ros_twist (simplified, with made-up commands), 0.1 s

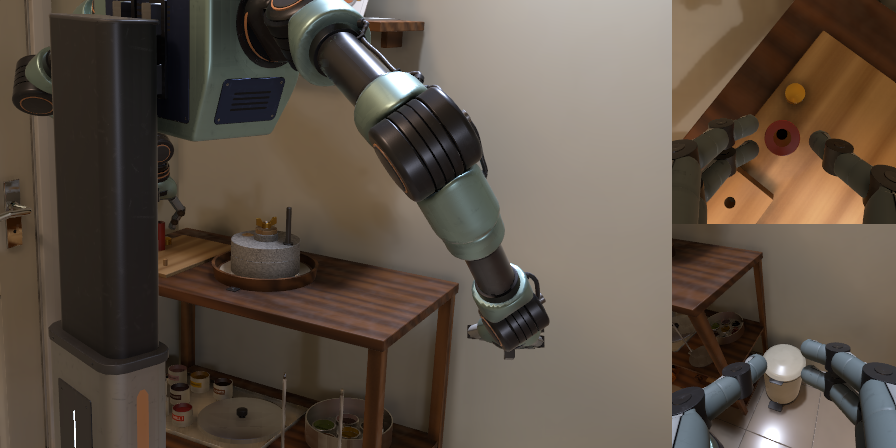R 355 -410 989, 72 51 -47, 61 -79 7, 27, tips 0 -22 145, 12 21 147, -12 21 146. L 371 622 937, 26 34 -91, 79 -61 0, 40, tips 0 29 146, 12 -28 147, -12 -28 147. Base. Camera -710 -1111 1490, 67 69 -26, 73 -69 5

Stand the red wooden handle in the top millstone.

right_twist: {linear: {x: 0.000, y: 0.000, z: 0.000}, angular: {x: 0.00, y: 0.00, z: 0.00}}
right_gripper: {position: 0.027}
right_thumb: {thumb_x: 0.000, thumb_y: 0.000, thumb_z: 0.000}
right_index: {index_x: 0.000, index_y: 0.000, index_z: 0.000}
right_middle: {middle_x: 0.000, middle_y: 0.000, middle_z: 0.000}
left_twist: {linear: {x: 0.006, y: -0.002, z: -0.009}, angular: {x: 0.00, y: 0.00, z: 0.00}}
left_gripper: {position: 0.040}
left_thumb: {thumb_x: 0.000, thumb_y: 0.000, thumb_z: 0.000}
left_index: {index_x: 0.000, index_y: 0.000, index_z: 0.000}
left_middle: {middle_x: 0.000, middle_y: 0.000, middle_z: 0.000}
cmd_vel: {linear: {x: 0.000, y: 0.000}, angular: {z: 0.00}}
